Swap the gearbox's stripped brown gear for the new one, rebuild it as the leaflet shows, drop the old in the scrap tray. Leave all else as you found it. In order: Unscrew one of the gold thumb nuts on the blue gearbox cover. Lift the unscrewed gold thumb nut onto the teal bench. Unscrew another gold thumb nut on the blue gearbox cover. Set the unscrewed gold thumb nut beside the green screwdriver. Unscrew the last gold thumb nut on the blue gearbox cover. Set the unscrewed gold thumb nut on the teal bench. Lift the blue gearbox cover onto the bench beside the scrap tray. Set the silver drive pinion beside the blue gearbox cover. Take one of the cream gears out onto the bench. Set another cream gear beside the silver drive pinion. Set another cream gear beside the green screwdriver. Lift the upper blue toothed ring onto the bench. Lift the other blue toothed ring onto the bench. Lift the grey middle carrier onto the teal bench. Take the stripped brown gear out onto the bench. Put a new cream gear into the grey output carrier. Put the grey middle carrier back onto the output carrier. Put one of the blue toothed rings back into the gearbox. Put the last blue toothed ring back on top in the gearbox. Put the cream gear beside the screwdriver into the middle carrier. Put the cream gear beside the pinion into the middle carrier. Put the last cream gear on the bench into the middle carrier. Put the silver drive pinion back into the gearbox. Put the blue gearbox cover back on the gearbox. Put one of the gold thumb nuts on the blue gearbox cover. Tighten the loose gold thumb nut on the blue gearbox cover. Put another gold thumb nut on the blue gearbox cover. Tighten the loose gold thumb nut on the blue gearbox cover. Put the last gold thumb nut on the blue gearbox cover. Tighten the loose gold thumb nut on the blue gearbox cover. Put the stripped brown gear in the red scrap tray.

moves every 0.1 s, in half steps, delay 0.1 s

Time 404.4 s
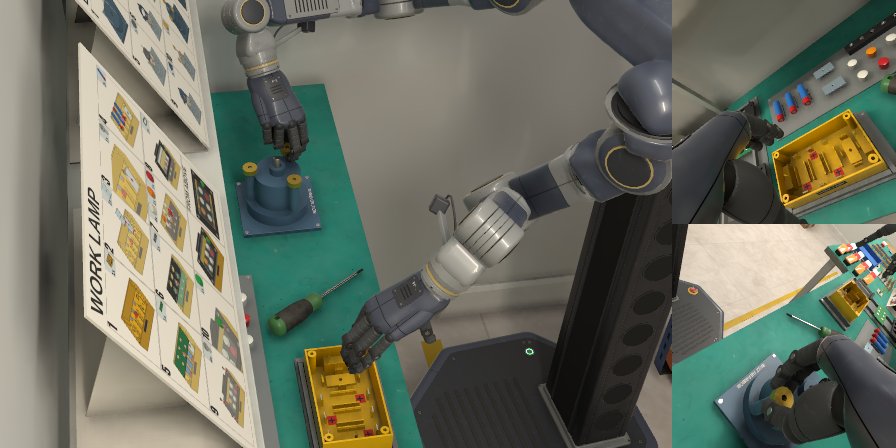C544 R487815621500600501543501410021t520531624i525567626m507568626r490541564l478540558e537776680 L526801500500600500596500527096t515512623i521394624m504394625r487393622l472396602e571794562

R498500499501610503500t498498500i498502499l501500501
R494504498502614501500i499499500
R497504493500612500500t501502500m499504501
R501498496502610501500m500501501
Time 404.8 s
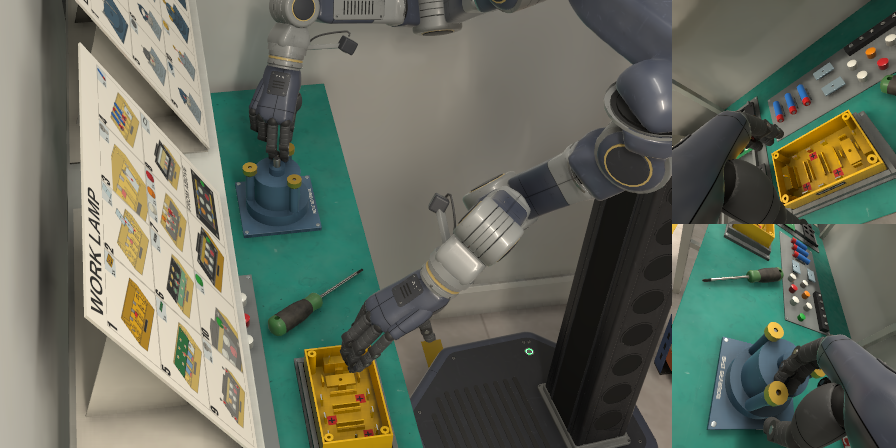C544 R487816622500600500465500406032t514523625i523571625m506569624r490541566l479539559e556787683 L526801501500600500596500527096t515512623i521394624m504394625r487393622l472396602e571794562

R502498497502610501500
R501500498502610501500m501499501e524548439
R501500498502612501500
R501500498502612501500m500499500e474530435
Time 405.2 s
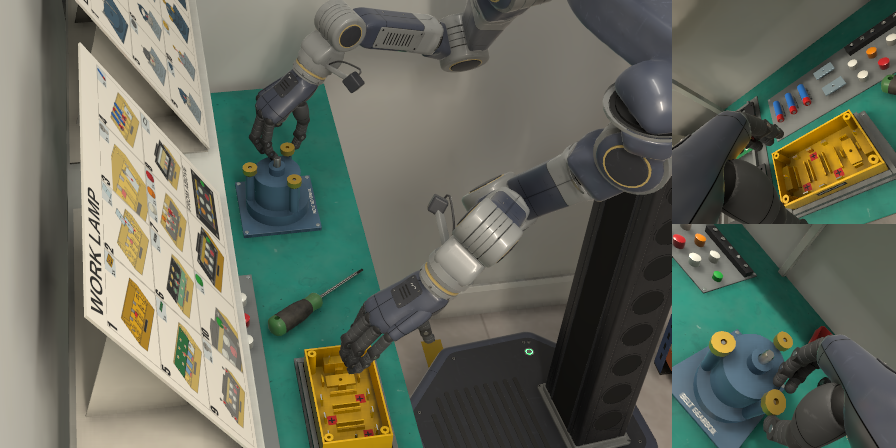C544 R486816621500600500407500463031t514524624i523569625m506570625r490541566l479539560e566799673 L526801501500600500596500527096t515512623i521394624m504394625r487393622l472396602e571794562

R502500497500610500500
R501500498502610501500t502502500e426500449
R502498497503594499500t503504500
R502498497503552499500t504505500
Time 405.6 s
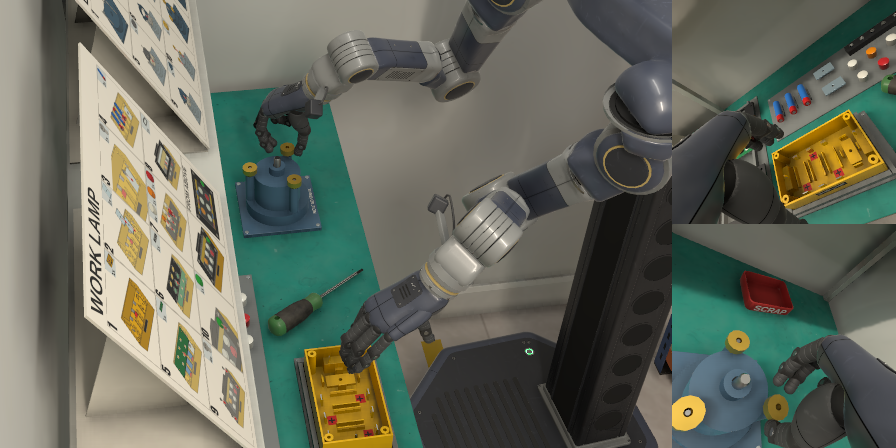C544 R486816621500600499406501534033t512521625i523569625m506569625r490541566l479539560e558803660 L526801501500600500596500527096t515512623i521394624m504394625r487393622l472396602e571794562

Rt505506499
hold
Rt504506499
Rt502504499i500497500m500497500
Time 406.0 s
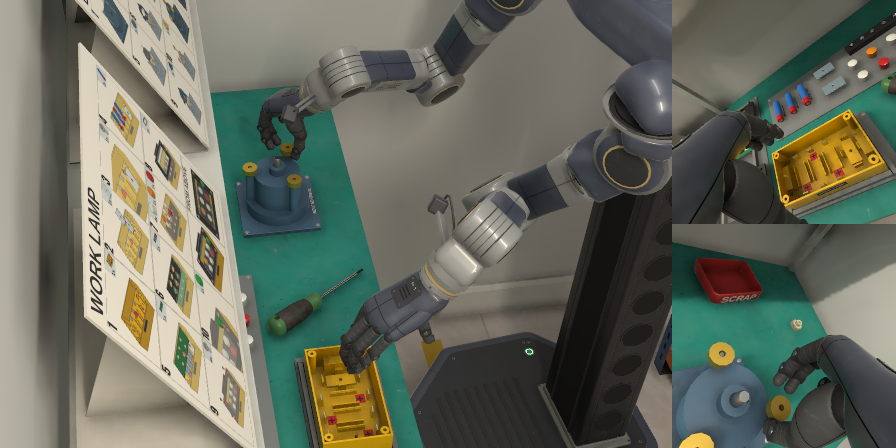C544 R486816621500600500422500563032t515522625i523569625m506569625r490541566l479539560e552802656 L526801500500600500596500527096t515512623i521394624m504394625r487393622l472396602e571794562

R500500500500498500500t501502500i500495500m500495500
Rt500502500m500495500
R500500500501494498500t500502500m500498500
R500500500501486498500t501513497i500496498m500497498r500500499l500500499
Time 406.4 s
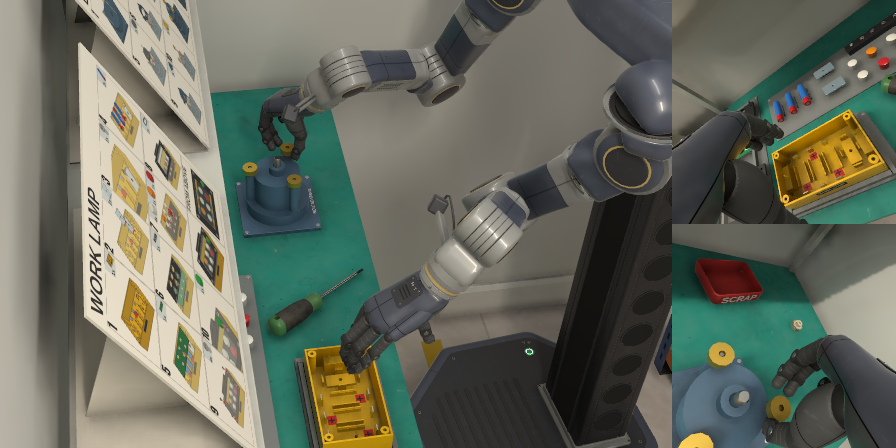C544 R486816621499600500422500563030t515521625i523566625m506566625r490541566l479539560e553802656 L526801500500600500596500527096t515512623i521394624m504394625r487393622l472396602e571794562

R502500501500458500500t503529491i499489496m500490495r500500497l500500497
R503500499500426500500t505544481i498482493m499483491e554506534
R501498503500404500500t506546477i497483493m499483491r500500497
R496496507500394500500t504544478i498486494m499483492r500500497l501501498e551488558
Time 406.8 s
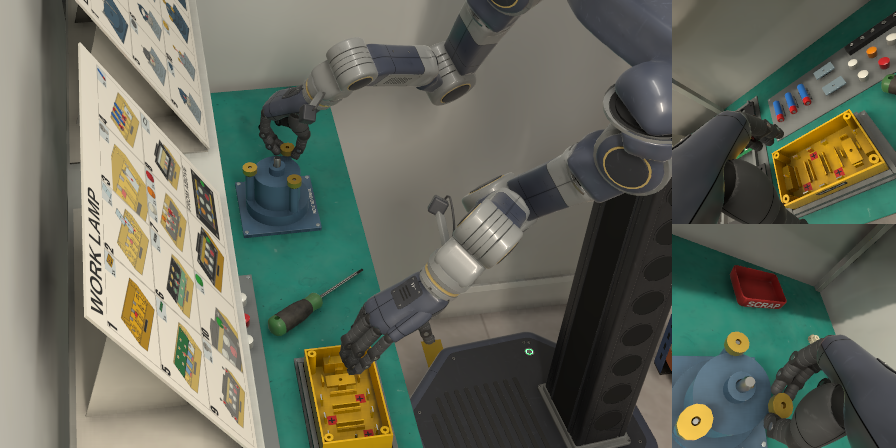C544 R487816620501600500407501536015t517528624i523557622m506559622r490541563l479539557e559803660 L527801500500600500596500527096t515512623i521394624m504394625r487393622l472396602e571794562

R496496507499390502500i498485494l501501498e530470570
R496496507499388502500t498539481i498485494m500487494r500500497l501501498
R497498508499388502500t494534485i497489496m500491496l500500498
R497498508499390502500t490526489i498492497m501494497r500501497l500500498
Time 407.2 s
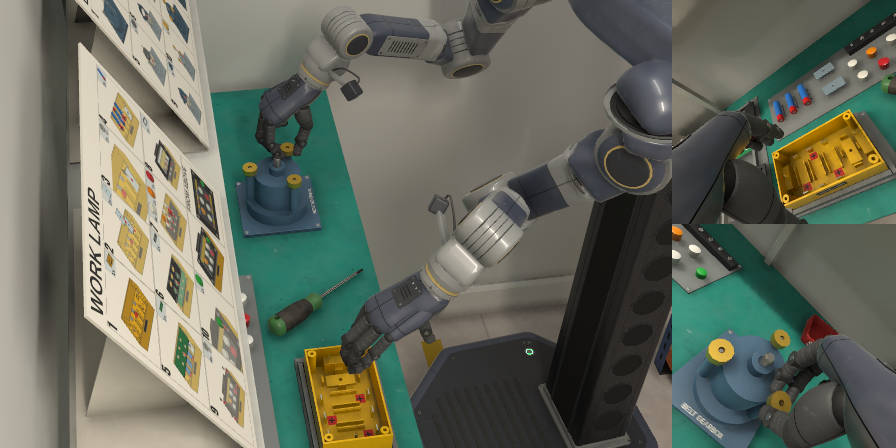C544 R487816620501600500410501457012t524530623i524558623m505556622r490541561l479540555e566798674 L527801500500600500596500527096t515512623i521394624m504394625r487393622l472396602e571794562

R496498509499390502500t488518494i500495498m501497499l500500498
R494498508499390502500t486509497i500497499m501500500r500501497l500501498
R494498508499390502500t488506498i500498500m500499500l500501498
R493500507499388502500t491505499i499498500m500499500r500501498
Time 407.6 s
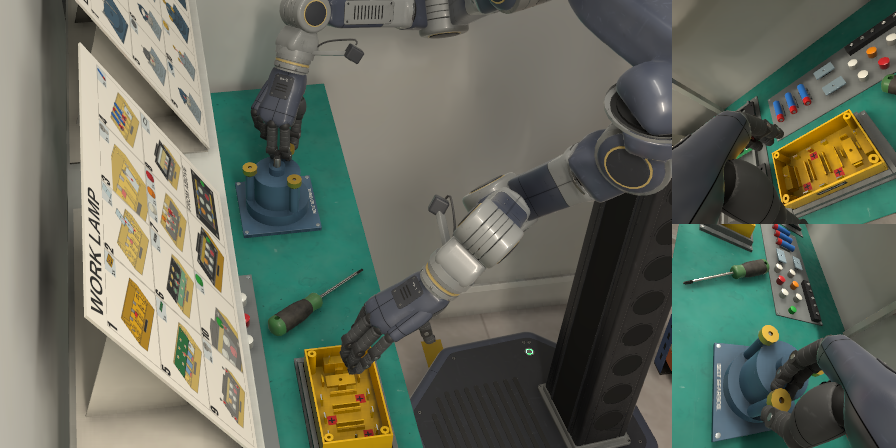C544 R488816620501600501471501404015t520531623i524562624m506560624r490541558l479541552e554786684 L527801500500600500596500527096t515512623i521394624m504394625r487393622l472396602e571794562

R498502503500386500500t497505499i498490498m500497499
R502500504501392498500t502508498i497484495m500495498r499501500e406444469
R501500506501430498500t505511496i498488496
R502500508500472500500t506510497i499489497
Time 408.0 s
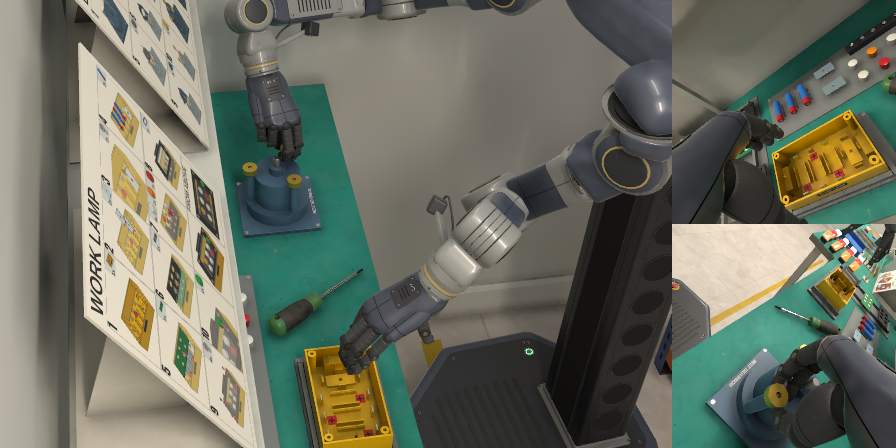C544 R486816620500600500550500413013t511535622i524566626m506560624r490542556l478541551e535774680 L526801500500600500596500527096t515512623i521394624m504394625r487393622l472396602e571794562

Rt505508497m500497498
Rt504510497i499487497m499495498
Rt503508497i499489497m500496498
R503500507503502499500t501503499i499496499m500498499
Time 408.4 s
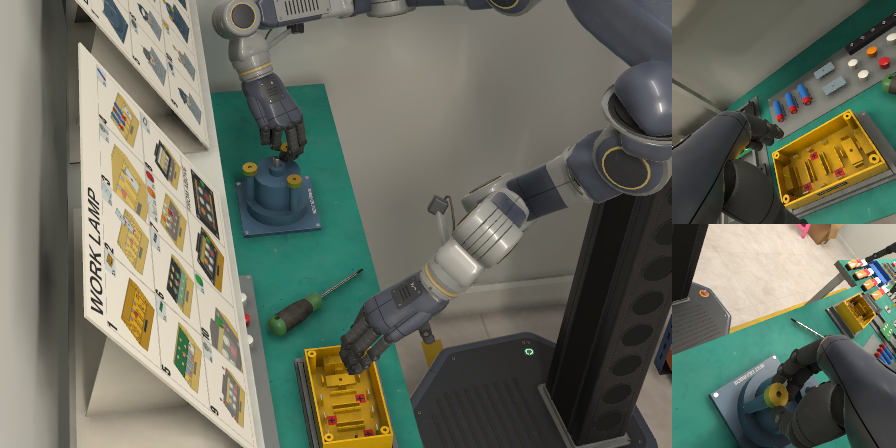C544 R486816620500600499560499420012t512536622i524567626m506559624r490542556l478541551e532773679 L526801500500600500596500527096t515512623i521394624m504394625r487393622l472396602e571794562

R503500507503510499500t500499500i500501500m501501500
R504500508502542501500t500497500i500502500m500502500
R503500507500576500500t501496501i500503500m500503500e564534530
R504500505500598500500t501496501i500503500m500502500
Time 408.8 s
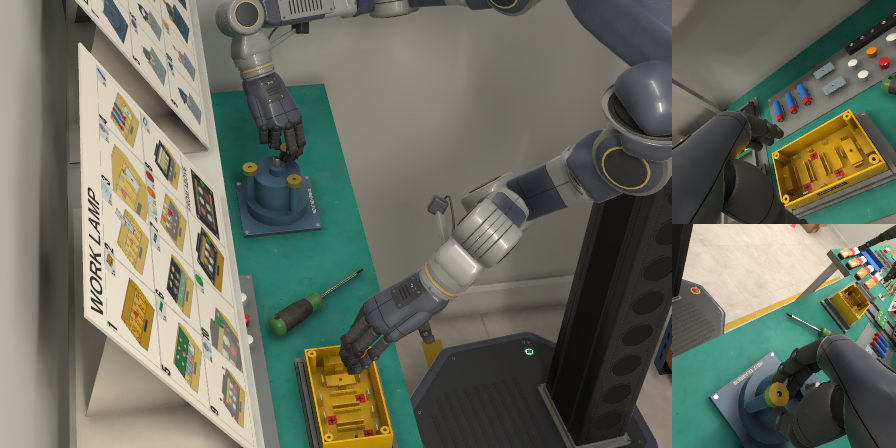C544 R486816620500600500547500412016t511535622i524569626m506562624r490543556l478541551e535775680 L526801500500600500596500527096t515512623i521394624m504394625r487393622l472396602e571794562

R502500501500606500500
R496502499502610501500t500498500i499500500m499499499
R498504496502612501500i500499500e582548492
R501500496502612501500
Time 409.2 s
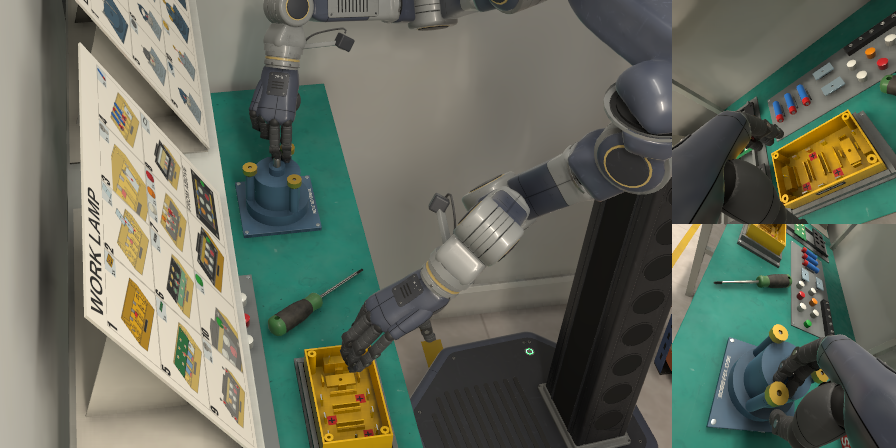C544 R487816622500600500473500404022t512531623i524571626m507564624r489543556l478541551e554785684 L527801501500600500596500527096t515512623i521394624m504394625r487393622l472396602e571795562

R501500498500610500500i500501500
R501500498500610500500
R501500498502610501500
R502498497502610501500t502501500i500501500
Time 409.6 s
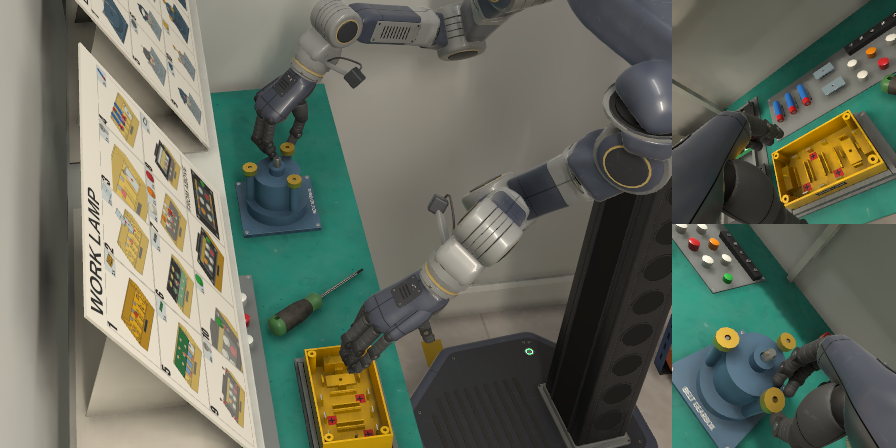C544 R486816621501600500411500455023t510530623i524570626m506565624r489543556l478541551e565796677 L526801501500600500596500527096t515512623i521394624m504394625r487393622l472396602e571794562

R503498495502610501500t503502500
R504500493503610499500t505503499e432508440
R503500492501606498500t507504499e416494449
R500498493502570501500t509505499e439492465
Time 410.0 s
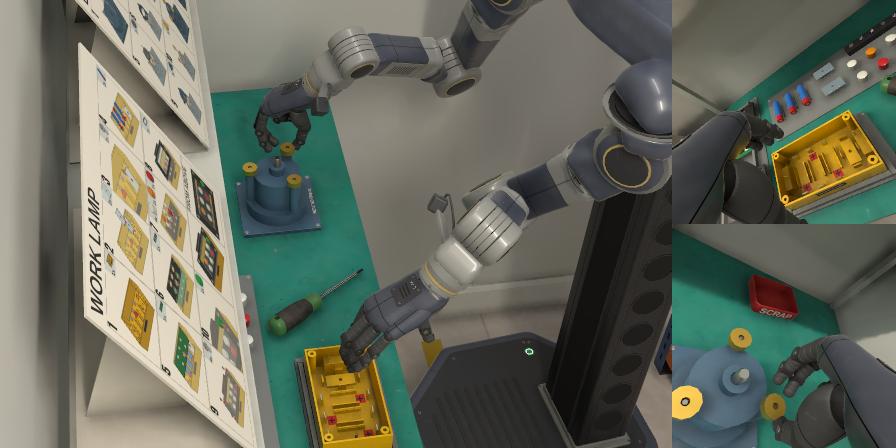C544 R486816622500600499403500526025t506528623i524571626m506565624r489543556l478541551e559802662 L526801501500600500596500527096t515512623i521394624m504394625r487393622l472396602e571794562

R500498493502526501500t510508499
Rt510510499
Rt509511498
Rt507512498
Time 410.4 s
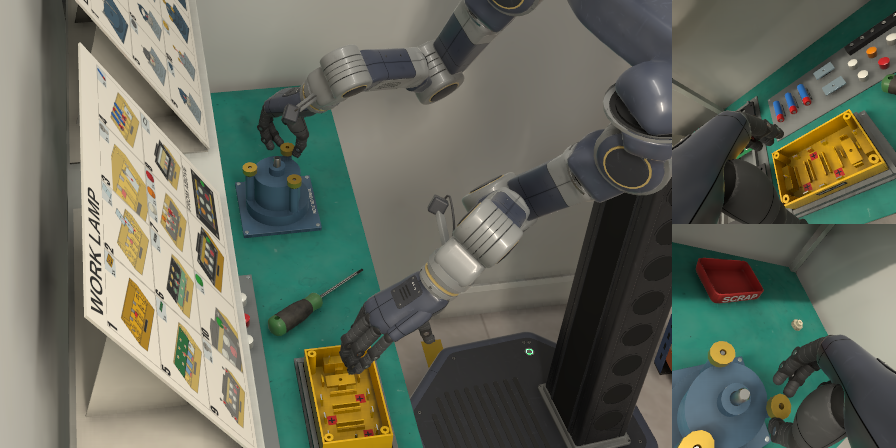C544 R487816621500600500422500563028t511525623i524571626m506565624r489543556l478541551e552801657 L526801500500600500596500527096t515512623i521394624m504394625r487393622l472396602e571794562

Rt505500501i500494500m500498502r501498510l501498509
R496500502t502499501
R498500503501496498500t501499501i500494500m500498501
R501500503501490498500t500505499i500498499m500499499l500500502
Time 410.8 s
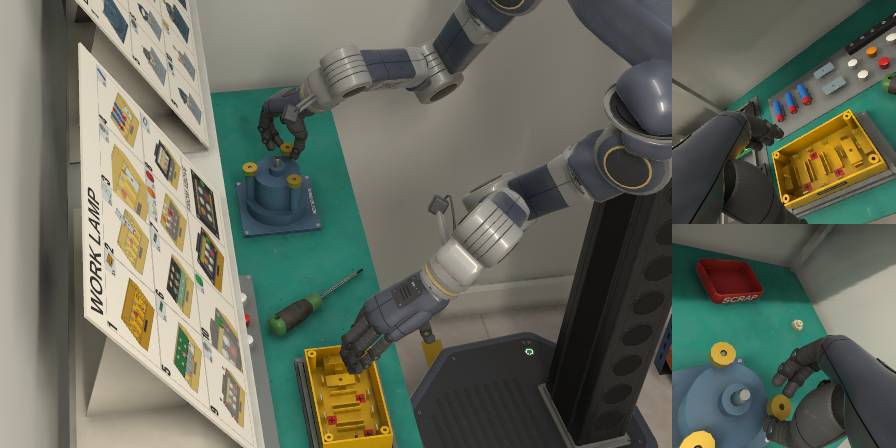C544 R486815621500600500422500563028t515523624i524567626m506564626r490540564l479539558e552801657 L526801500500600500596500527096t515512623i521394624m504394625r487393622l472396602e571794562

R502500501500466500500t501521495i499492497m499492496r500500498l500500498
R503502499500426500500t503538486i498485494m499485492r500500497e557506538
R502500504500398500500t505548477i497480492m499481490l501500497
R500498507500390500500t503544478r499500497l501500497e558486560
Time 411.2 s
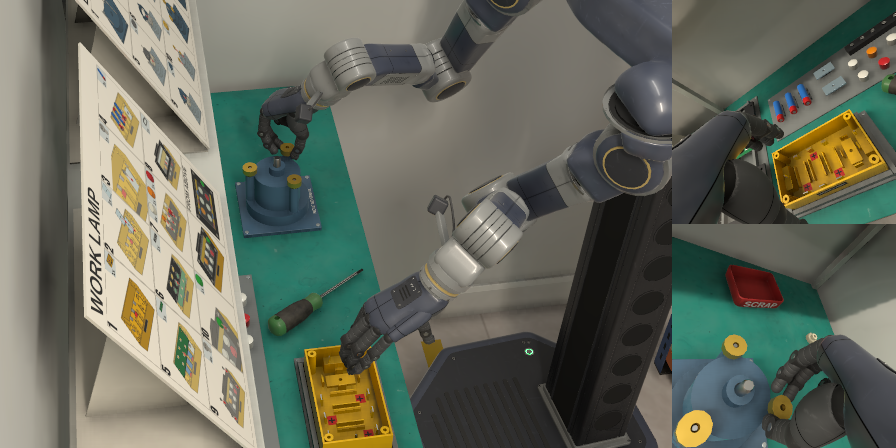C544 R486816620501600500411501546020t517525624i523561624m506559623r491540565l479539559e558802661 L526801500500600500596500527096t515512623i521394624m504394625r487393622l472396602e571794562

R497498508499388502500t499542479i497485494m499483491r499500497
R497500508499388502500t496537482i498486494m497484492l500500498
R497498508501390503500t493531487i499490496m499489495r500500497l500500498
R495498511499390502500t488520492i500493498m503494498l500500498
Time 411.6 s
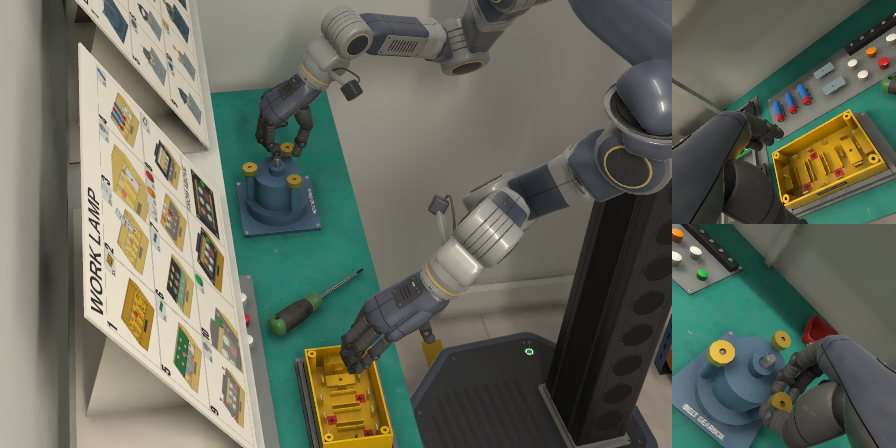C544 R487816619501600500410501457008t526533623i522557623m502555622r490540561l479539555e566797675 L527801500500600500596500527096t515512623i521394624m504394625r487393622l472396602e571794562

R495498511499390502500t483511496i499497499m503497499r500501497l500501498
R493498510499390502500t482507498i499499500m501498500r500501497l500501498
R493498510499390502500t485504499i499500500m501498500
R491500511499388502500t488502499i499500500m501498500r500501498l500501498
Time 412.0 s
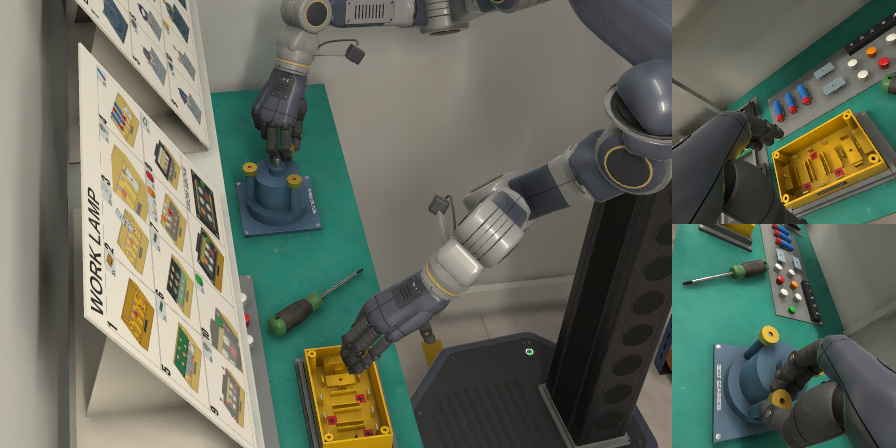C544 R488816620501600501470501404012t524532623i524560624m505559624r490541558l478540553e554785685 L527801500500600500596500527096t515512623i521394624m504394625r487393622l472396602e571794562

R491502506500388500500t491501499i499499500m501498499r500502499l500501499e399442479
R498502503500388500500i498494499m501497499l500501500e400440467
R502500504500412500500t503506499i498491498m500496498
R503498507501456498500t504512496i498487496m500493497
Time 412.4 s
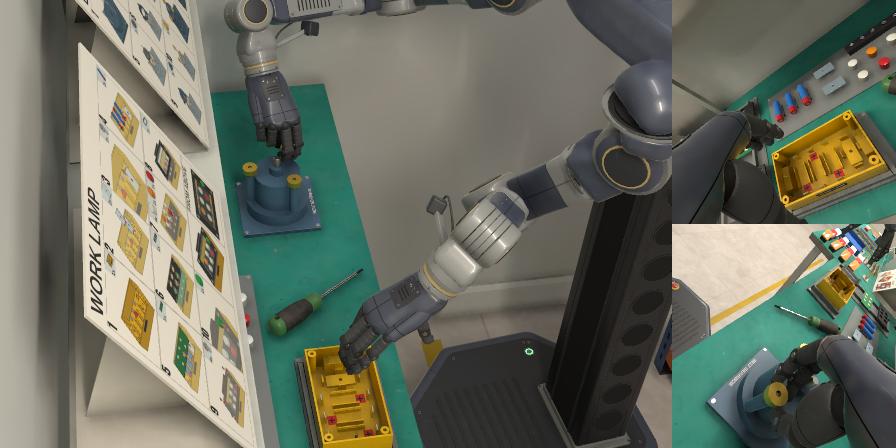C544 R486816620500600500550500414016t512533622i525568626m506559624r490542556l478541551e534773681 L526801500500600500596500527096t515512623i521394624m504394625r487393622l472396602e571794562

R503500509t504515495i498485496m499492497
Ri497484496m500491497
Rt503513496m500492497
R504500508500502500500t502506498i499492498m500497498
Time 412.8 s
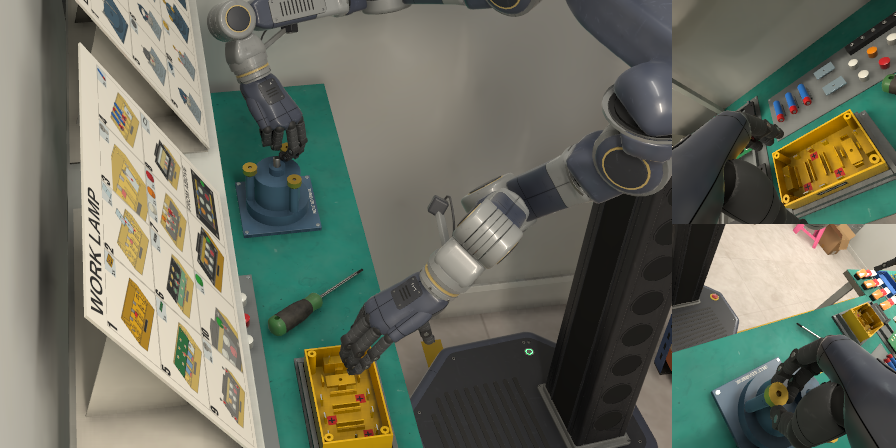C544 R486816620500600499565500424011t513536622i525567626m506557624r490543556l478542551e530770678 L526801500500600500596500527096t515512623i521394624m504394625r487393622l472396602e571795562

R503500509502508501500t501500500i501500500m500501500
R503500509502534501500t501498500i501502500m500503500
R504502508501574498500t501497500i500503500m500503500
R504502505500602500500t500495500i499503499m500503499e585544535
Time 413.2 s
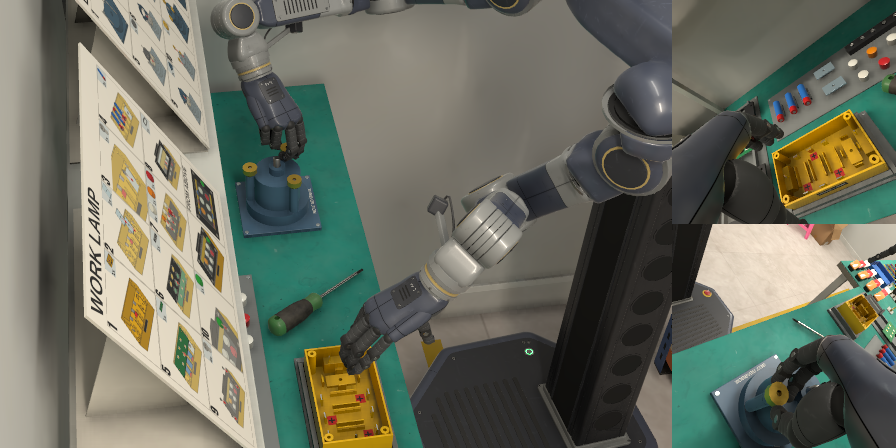C544 R486816620500600500556500417014t513535622i525569626m506560624r490543556l478542551e533772680 L526801500500600500596500527096t515512623i521394624m504394625r487393622l472396602e571794562

R503500502500610500500t500497500i499503499m500502499
R497500498501612503500t500498500
R498500496500612500500i499502500
R501500496500610500500i500501500e573546488
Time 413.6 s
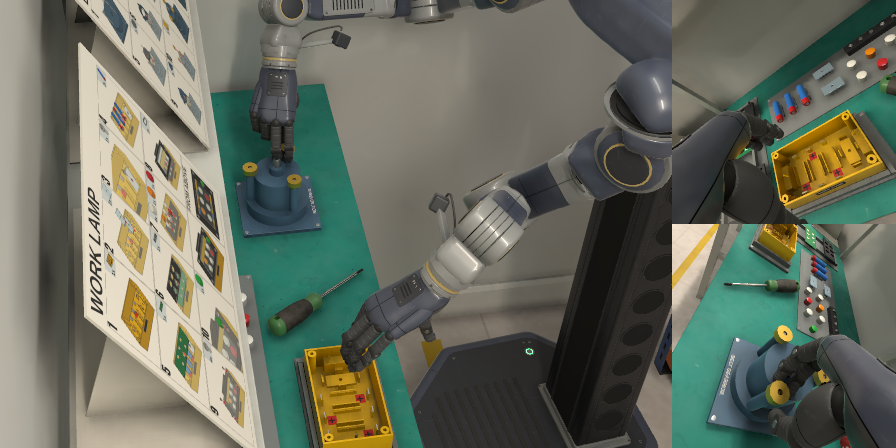C544 R487816622500600500491500400022t513531622i525572626m506564624r490543556l478542551e552783685 L527801501500600500596500527096t515512623i521394624m504394625r487393622l472396602e571794563

R503500495500610500500
R502498497502610501500i500502501
R502498497502610501500
R503498495500610500500
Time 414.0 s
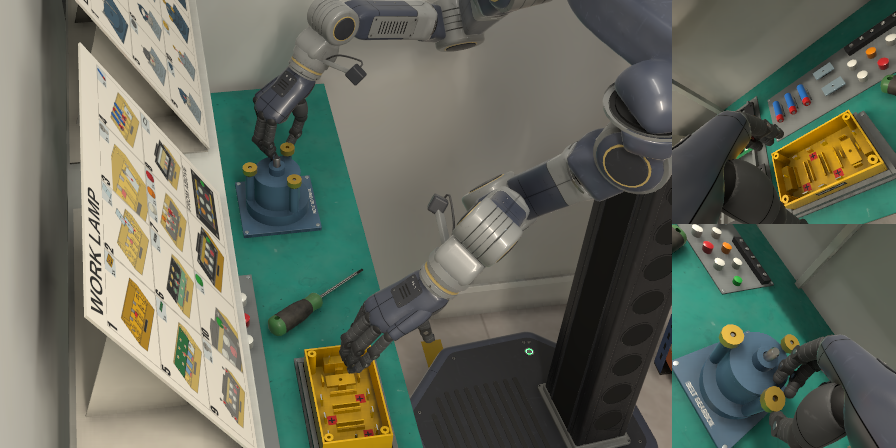C544 R486816621500600500420500440023t512530622i525572625m506564624r490543556l478542551e565793680 L526801501500600500596500527096t515512623i521394624m504394625r487393622l472396602e571794562

R504500493500610500500t504502500i500499500
R503500492503610499500e441520434
R502500494503610499500t507506500e416502442
R499498494502586501500t508508499
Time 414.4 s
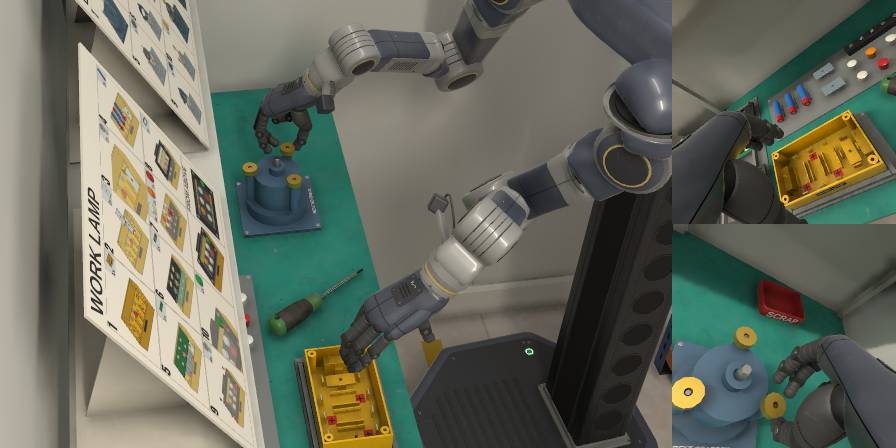C544 R486816622500600499404500528027t508526623i524572626m506564624r490543556l478542551e560801664 L526801501500600500596500527096t515512623i521394624m504394625r487393622l472396602e571794562

R499498494502542501500t510510499
Rt510512498
R499500502501502498500t508513497
Rt506514496
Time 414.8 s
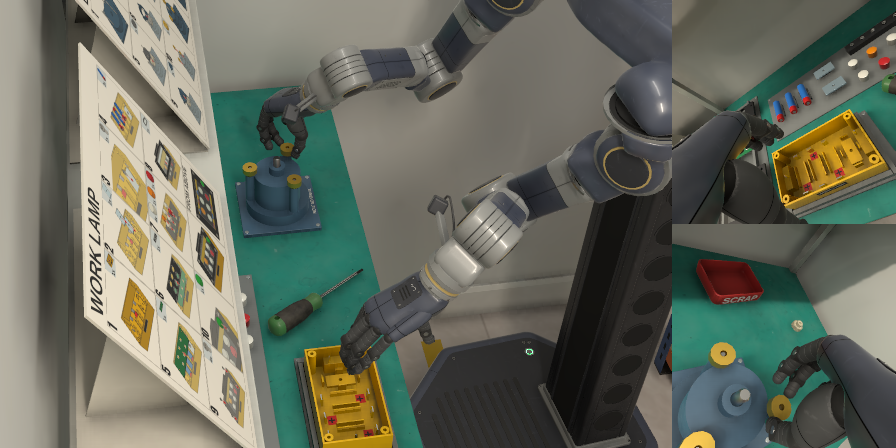C544 R486815620499600500422500563029t514524624i525572626m506564624r490543556l478542551e551801658 L526801500500600500596500527096t515512623i521394624m504394625r487393622l472396602e571795562

Rt503515496
Rt501502500i499493500m501499502r500497510l501497508
Rt498499501
R498500506501496498500t497498501i499493499
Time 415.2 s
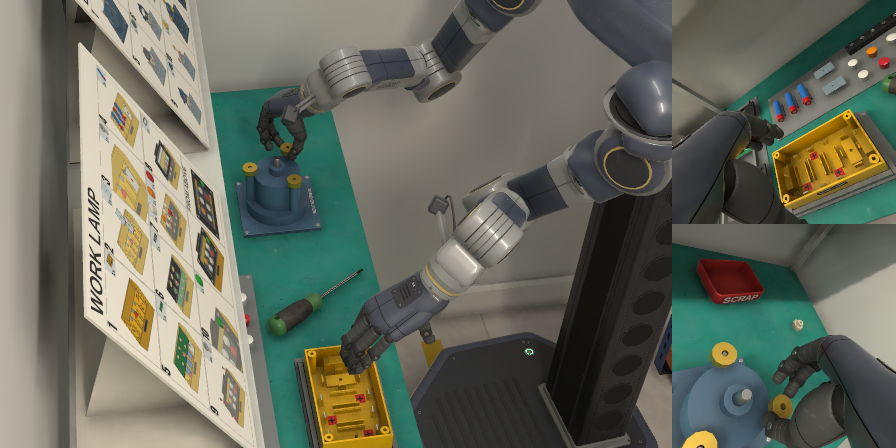C544 R486816620500600499422500563026t518526623i524571626m506564624r490542558l478541553e551801658 L526801500500600500596500527096t515512623i521394624m504394625r487393622l472396602e571795562

R502502504501492498500t498505499m500499499l500500502
R503502502501488498500t500523494i499491497m499492496r500501498l500501499
R503502502501474498500t502539485i498484494m499485492r500500497l501500497
R502502504501456498500t503546477i497480491m499482490r500500497l501500497e533502527
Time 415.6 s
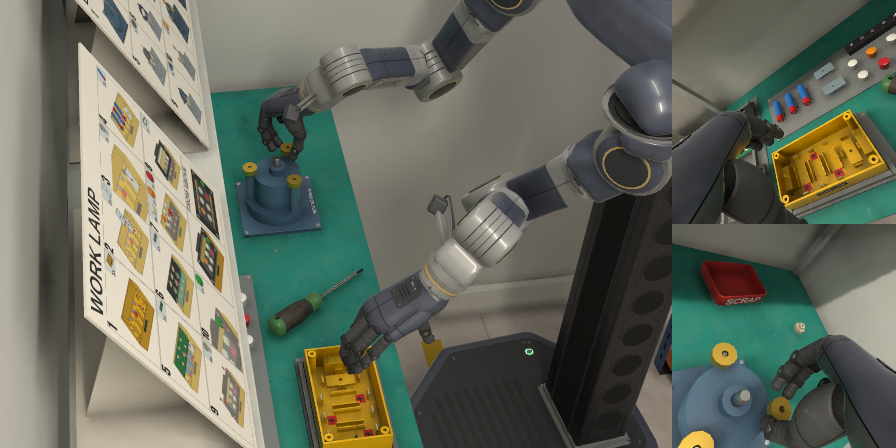C544 R486816620500600499419500559023t518524624i523562625m506561624r490540566l479539559e552801659 L526801500500600500596500527096t515512623i521394624m504394625r487393622l472396602e571795562

R500500507501426498500t502541479i498487494r500500497l501501497
R499500509501400498500t498539481i498488495m499482491r500500497l501500497e561490557
R499500512502392501500t492527487i499490496m498484492r500500497l500500498e552476570
R507498507500388500500t492512496i499490497m500491497r500500497l500500498
